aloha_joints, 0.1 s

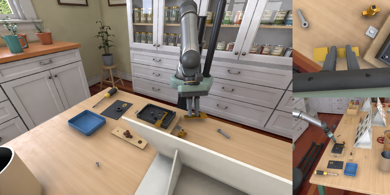R joints -4 31 17 96 3 27 -21, 639 218 39, 39 29 -88, 58 -81 -1, 18. Torso joints 336. Base. Camera 1128 287 397, -73 -45 -52, -52 85 -1
[-0.075, 0.539, 0.290, 1.680, 0.049, 0.465, -0.368, 0.16, 0.336, 0.000, 0.000, 0.000]

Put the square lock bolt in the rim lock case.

[-0.188, 0.517, 0.160, 1.609, 0.037, 0.598, -0.133, 0.00, 0.336, 0.000, 0.000, 0.000]
